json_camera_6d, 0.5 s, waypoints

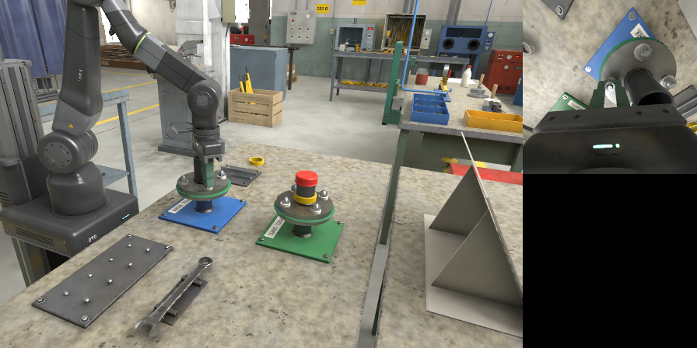R -145 18 947, -3 91 40, -43 -38 82, 18. Base. Camera 523, 3 -92 -40
{"arm": {"position": [-0.145, 0.018, 0.947], "rotation": [-0.904, 0.148, -0.401, -0.426, -0.376, 0.823], "gripper": 0.018}, "base": [0.000, 0.000, 0.000]}

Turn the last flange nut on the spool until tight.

{"arm": {"position": [-0.144, 0.018, 0.947], "rotation": [-0.931, 0.121, -0.345, -0.364, -0.386, 0.848], "gripper": 0.033}, "base": [0.000, 0.000, 0.000]}
